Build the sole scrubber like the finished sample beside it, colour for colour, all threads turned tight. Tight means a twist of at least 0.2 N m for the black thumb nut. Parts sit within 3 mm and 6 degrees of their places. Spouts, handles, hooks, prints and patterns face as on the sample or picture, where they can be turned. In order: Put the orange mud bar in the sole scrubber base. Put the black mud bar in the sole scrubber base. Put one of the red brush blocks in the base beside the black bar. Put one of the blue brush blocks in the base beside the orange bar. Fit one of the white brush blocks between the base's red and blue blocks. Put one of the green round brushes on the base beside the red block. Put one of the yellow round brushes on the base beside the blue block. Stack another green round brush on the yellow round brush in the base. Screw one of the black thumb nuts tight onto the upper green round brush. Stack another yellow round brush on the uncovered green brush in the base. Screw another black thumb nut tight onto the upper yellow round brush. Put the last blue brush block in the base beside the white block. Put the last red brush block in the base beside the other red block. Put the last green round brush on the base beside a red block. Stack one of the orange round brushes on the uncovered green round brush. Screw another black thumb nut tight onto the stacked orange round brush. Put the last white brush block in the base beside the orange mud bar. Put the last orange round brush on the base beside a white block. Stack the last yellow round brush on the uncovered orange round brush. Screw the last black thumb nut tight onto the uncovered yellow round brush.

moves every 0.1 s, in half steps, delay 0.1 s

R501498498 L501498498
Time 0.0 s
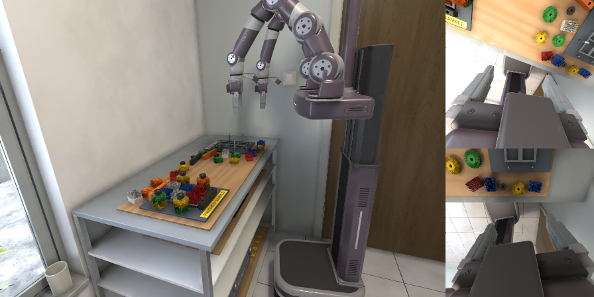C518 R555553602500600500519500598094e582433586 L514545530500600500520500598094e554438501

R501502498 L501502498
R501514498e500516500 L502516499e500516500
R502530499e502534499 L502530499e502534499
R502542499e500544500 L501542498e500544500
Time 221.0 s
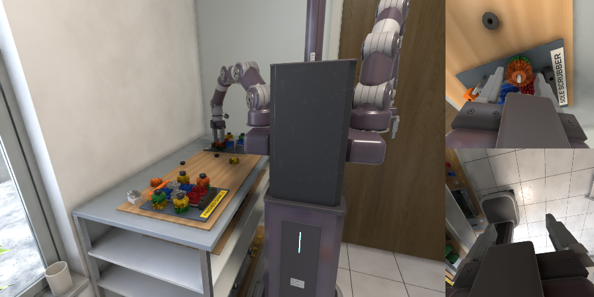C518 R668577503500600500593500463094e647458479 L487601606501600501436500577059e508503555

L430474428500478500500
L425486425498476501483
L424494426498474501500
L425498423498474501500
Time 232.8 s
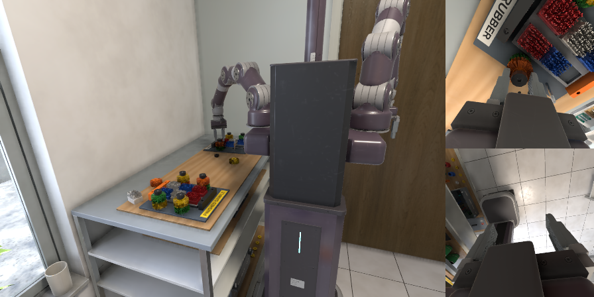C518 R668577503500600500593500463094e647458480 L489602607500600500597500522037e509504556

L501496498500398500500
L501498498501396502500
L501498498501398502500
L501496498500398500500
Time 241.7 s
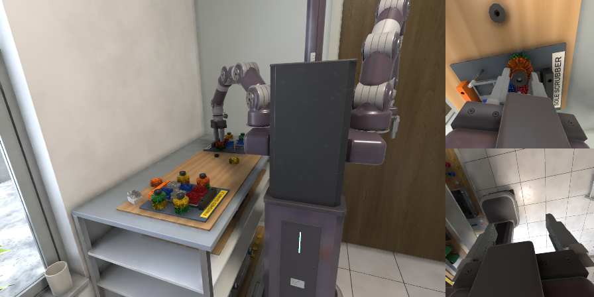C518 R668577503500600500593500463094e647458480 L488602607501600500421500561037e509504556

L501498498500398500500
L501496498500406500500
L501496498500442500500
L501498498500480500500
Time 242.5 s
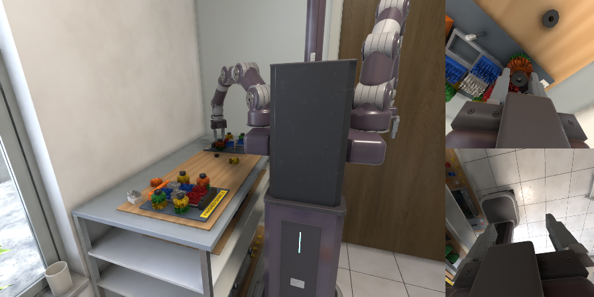C518 R668577503500600500593500463094e647458480 L489602608501600500402501480028e509504556

hold
L499498496500508500500
L499498496500544500500
L499498496500582500500
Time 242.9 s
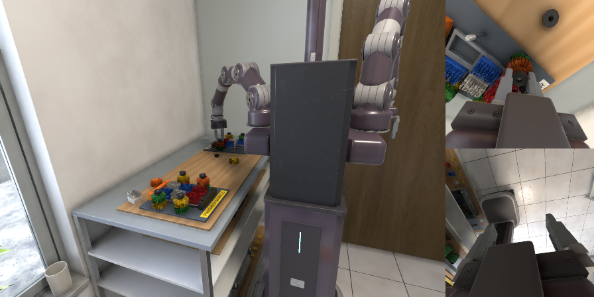C518 R668577503500600500593500463094e647458480 L489602608501600500402501483028e509504556

L499498496502600499500
L499498496502604499500
L499498496502604499500
L499498496502604499500
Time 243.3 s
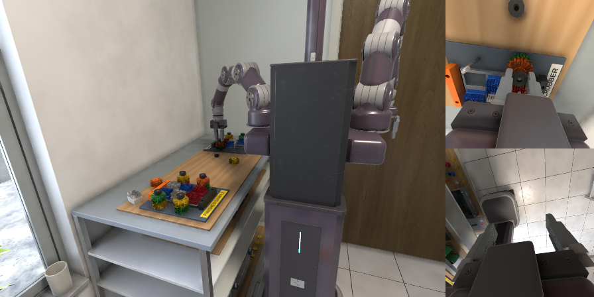C518 R668577503500600500593500463094e647458480 L489602608500600500413500550028e509504556

L499498496502604499500
L499498496502604499500
L499498496502604499500
L499498496501602498500
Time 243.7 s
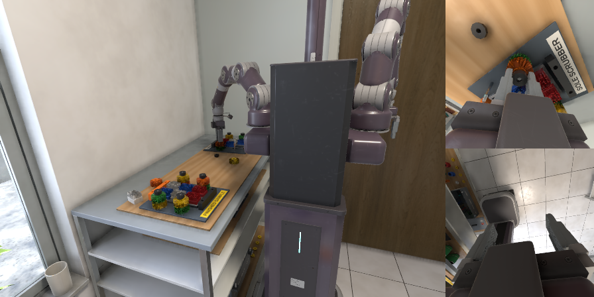C518 R668577503500600500593500463094e647458480 L489602608500600500484500599028e509503556

L499498496501602498500
L499498496502604499500
L499498496500604500500
L499498498500604500500
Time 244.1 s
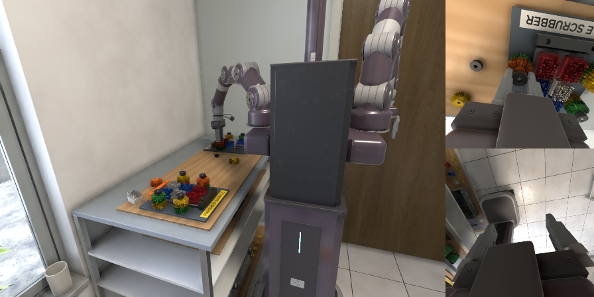C518 R668577503500600500593500463094e647458480 L489602607500600500550500587028e509503556

L499498498501604498500
L499498496501604498500
L499498496499604498500
L499498498499604498500
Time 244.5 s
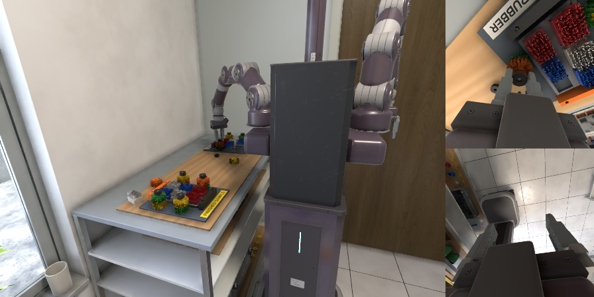C518 R668577503500600500593500463094e647458480 L489602607500600500597500526028e509503556

L499498498499602498500
L499498498499602498500
L499498498499602498500
L499498498499604498500
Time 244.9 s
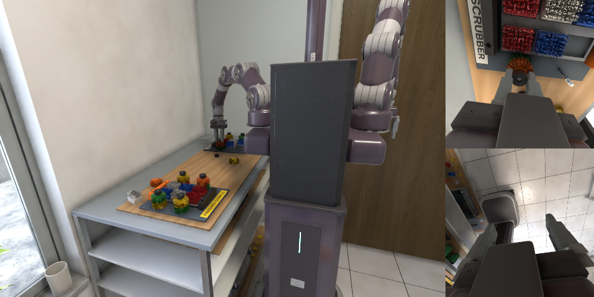C518 R668577503500600500593500463094e647458480 L489603607500600501587501450028e509503556

L499498496499604498500
Re501500502 L499498496499602498500e499510496
L499498496499602498500
L499498496498602499500
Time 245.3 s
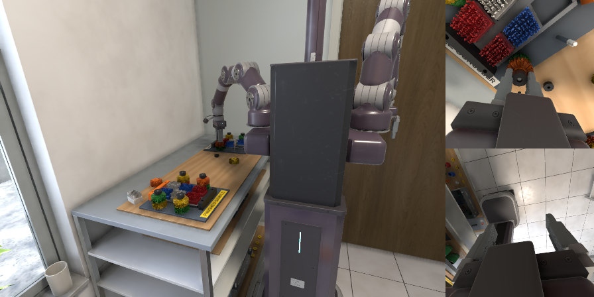C518 R668577503500600500593500463094e648458480 L489603608500600501525501403028e509504555

L499498496498604499500
L499498496498604499500
L499498496498602501500
L499498496498596501500
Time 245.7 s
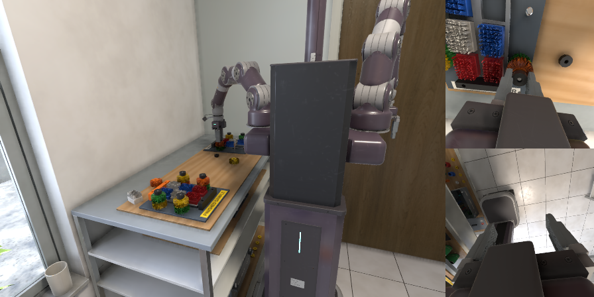C518 R668577503500600500593500463094e648458480 L489603608500600501449501414028e509504555

L499498496498560501500
L499498496498520501500
hold
hold
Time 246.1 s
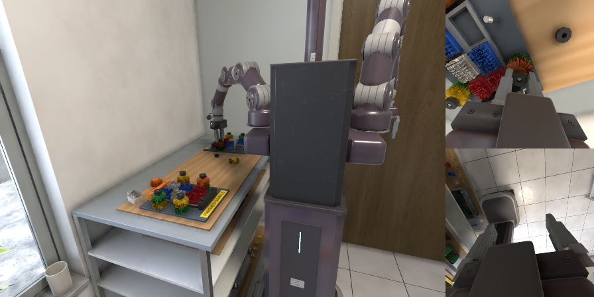C518 R668577503500600500593500463094e648458480 L489603608500600501416501445028e509504555

L499498496498500501510
L499498496498500501509
hold
L501498498
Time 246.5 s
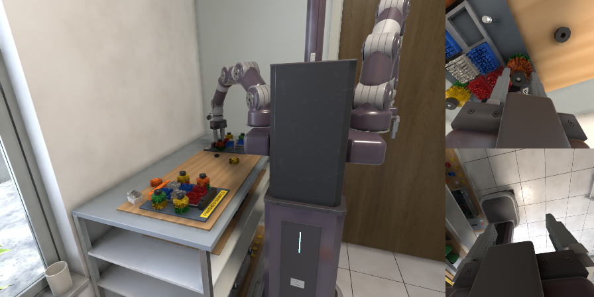C518 R668577503500600500593500463094e648458480 L488603607500600500416500446037e509504555

L501498498500476500500
L501498498500434500500
L501498498500406500500
L501498498500398500500
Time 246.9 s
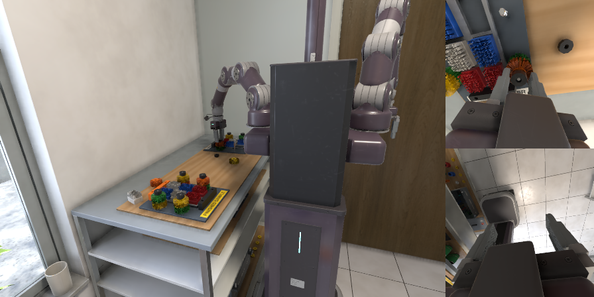C518 R668577503500600500593500463094e648458480 L488603607501600500439500421037e509504555

L501496498500398500500
L501496498500398500500
L499498498498398501500
L499498498498398501500
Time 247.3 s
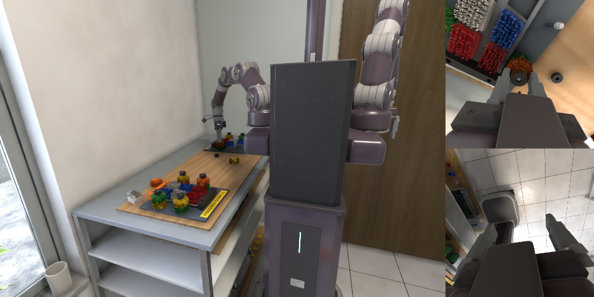C518 R668577503500600500593500463094e648458480 L489603607501600500512500401037e509504555

L501498498500398500500
L501496498501398502500
L501496498500398500500
L501498498500398500500
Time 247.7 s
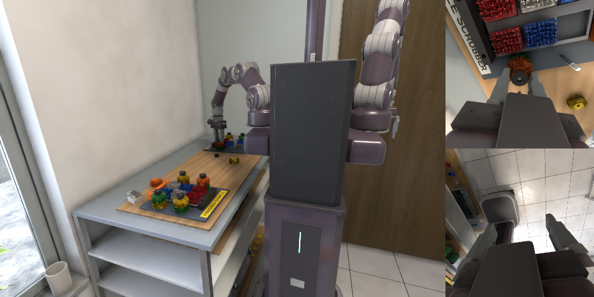C518 R668577503500600500593500463094e648458480 L488603607500600500579500439037e509504555

L499498498500398500500
L499498498500398500500
L501498498500398500500
L501498498500398500500
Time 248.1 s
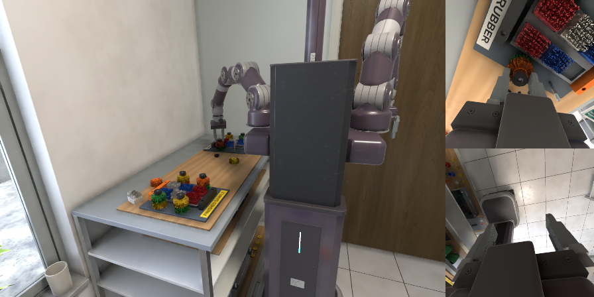C518 R668577503500600500593500463094e648458480 L488603607500600501599500513037e509504555

L501496498500398500500
L501496498500398500500
L501498498500396500500
L499498498500396500500
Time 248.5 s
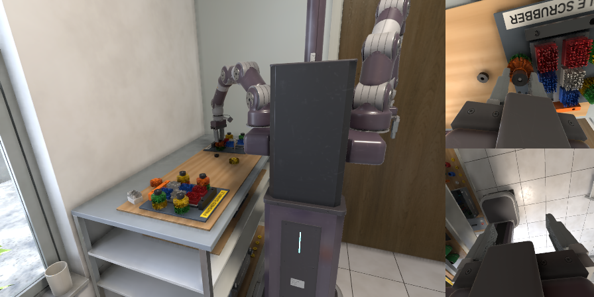C518 R668577503500600500593500463094e648458480 L488603607500600501561499579037e509504555

L499498498500398500500
L501498498500398500500
L501496498500398500500
L501496498500398500500
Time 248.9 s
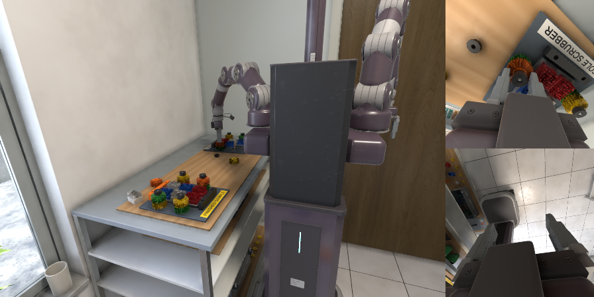C518 R668577503500600500593500463094e648458480 L488603607500600500486500599037e509504556

L499496498500398500500
L499498498500398500500
L501498498501398502500
L501498498501398502500
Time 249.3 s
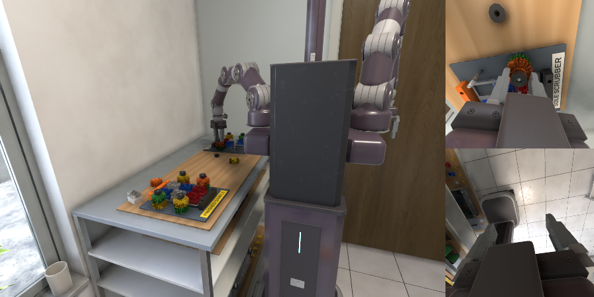C518 R668577503500600500593500463094e648458480 L488603607500600500420500560037e509504556

L501496498500398500500
L499496498500398500500
L499498498500422500500
L501498498500462500500
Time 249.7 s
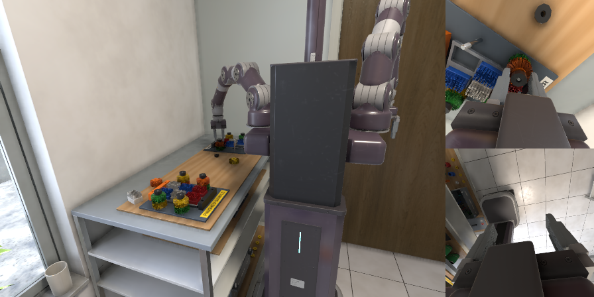C518 R668577503500600500593500463094e648458480 L488603607500600500401500489037e509504556

hold
hold
L501498498500502500463
hold
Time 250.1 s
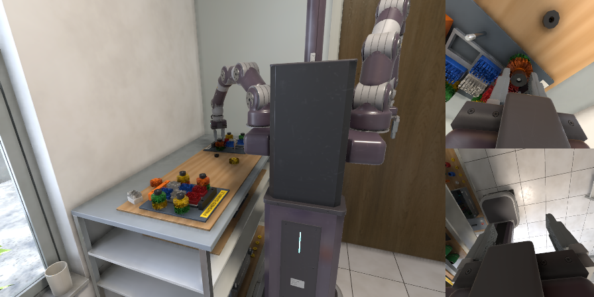C518 R668577503500600500593500463094e648458480 L488603607500600500402500479036e509504556

hold
hold
L499498498501524502500
L499498498501566502500
L499498498502592499500
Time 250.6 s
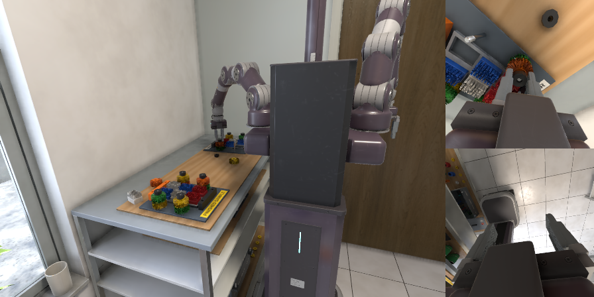C518 R668577503500600500593500463094e648458480 L489603607501600500401501487027e509504556

L499498498502600499500
L499498498502602499500
L499498498502602499500
L499498498502602499500
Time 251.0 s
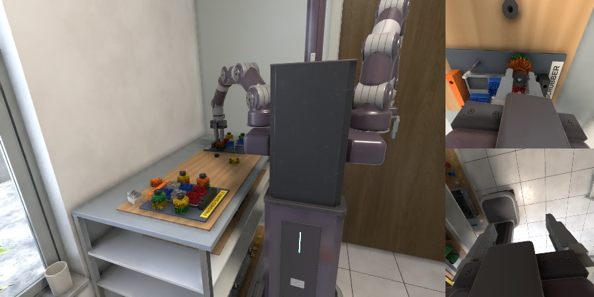C518 R668577503500600500593500463094e648458480 L488603607500600500418500558027e509504556

L499498498502602499500
L501498498502602499500
L501498498502602499500
L501498498501602498500
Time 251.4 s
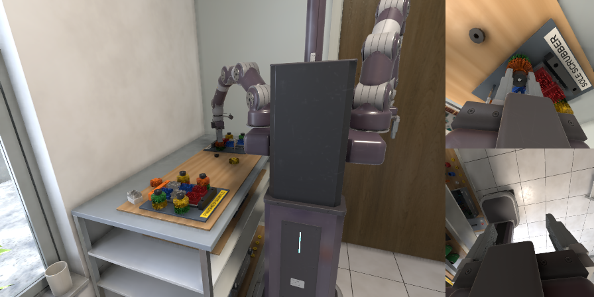C518 R668577503500600500593500463094e648458480 L488603607500600500483500599027e509504556

L501498498501602498500
L501498496501602498500
L501498496501602498500
L501498496499602498500
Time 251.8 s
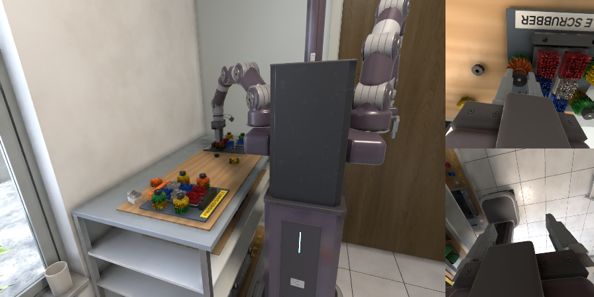C518 R668577503500600500593500463094e648458480 L488603608499600500558500581027e509504556

L501498496499602498500
L501498496499602498500
L501498496499602498500
L499498496499602498500
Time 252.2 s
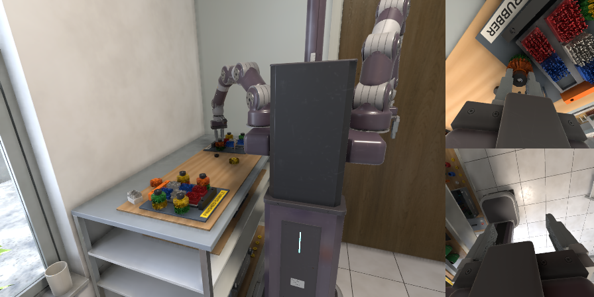C518 R668577503500600500593500463094e648458480 L489603608499600501599500517027e509504556

L499498496499602498500
L499498496499602498500
L499498496498602499500
L499498496498602499500
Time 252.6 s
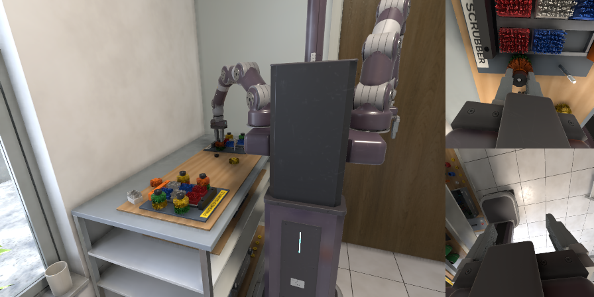C518 R668577503500600500593500463094e648458480 L489603608500600501581501442027e509504556

L499498496498602499500
L499498496498602499500
L497498497498602501500
L497498497498602501500
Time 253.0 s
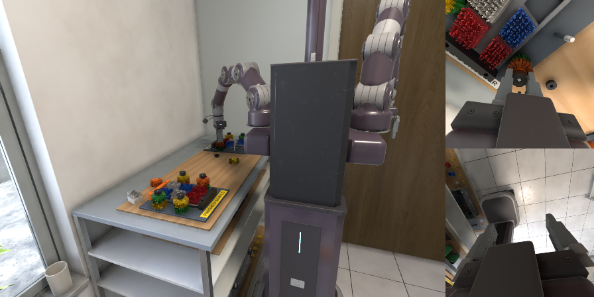C518 R668577503500600500593500463094e648458480 L489603608500600501516501401027e509504556

L497498497498602501500
L497498497498602501500
Re501500502 L497498497498602501500e501510498
L498498499499578502500
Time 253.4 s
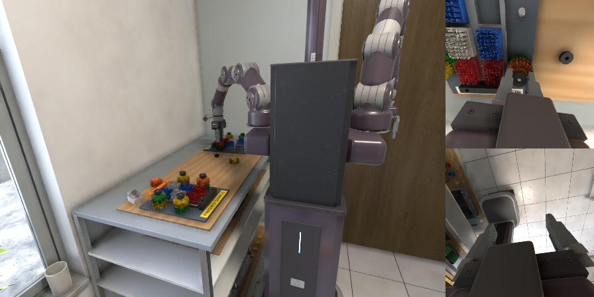C518 R668577503500600500593500463094e648458480 L489603607501600501442501419027e509504556

L498498499501536502500
hold
hold
L498498499501500502510
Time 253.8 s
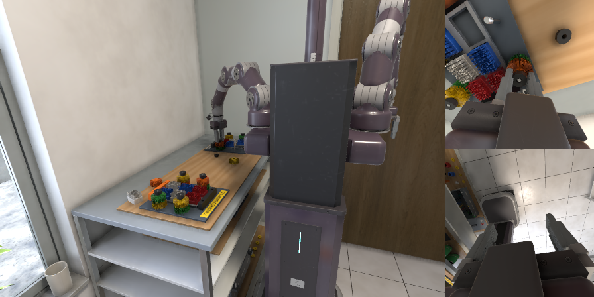C518 R668577503500600500593500463094e648458480 L489603607501600500417501445027e509505555

hold
hold
L501498498
L501498498500492500500
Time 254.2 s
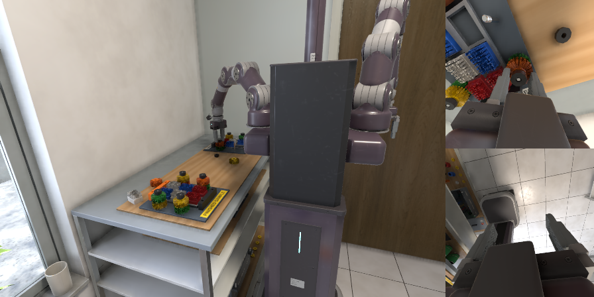C518 R668577503500600500593500463094e648458480 L488603607500600501417500445037e509505555

L501498498500454500500
L501496498500416500500
L501496498500398500500
L501498498500396500500
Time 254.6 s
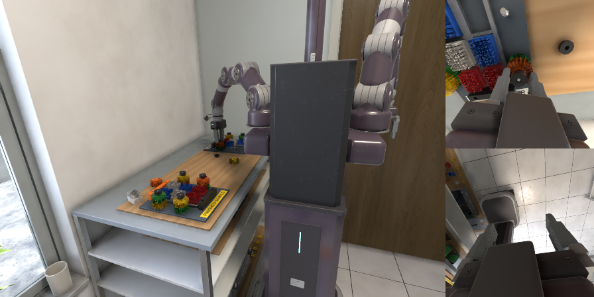C518 R668577503500600500593500463094e648458480 L488603607500600500440501420037e509504555

L499498498500396500500
L499498498498396501500
L501496498498394501500
L501496498500394500500
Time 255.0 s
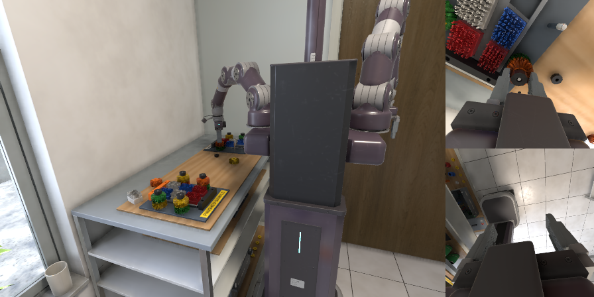C518 R668577503500600500593500463094e648458480 L488603607500600500516500401037e509505555

L501498498500396500500
L501498498500396500500
L501498498500396500500
L499496498500396500500
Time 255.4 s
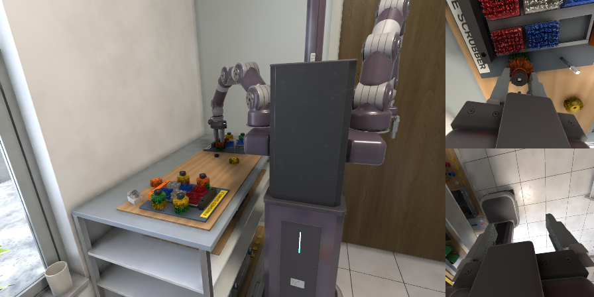C518 R668577503500600500593500463094e648458480 L489603607501600500582500443037e509504555

L499496498500394500500
L501498498500394500500
L501498498500396500500
L501498498500396500500
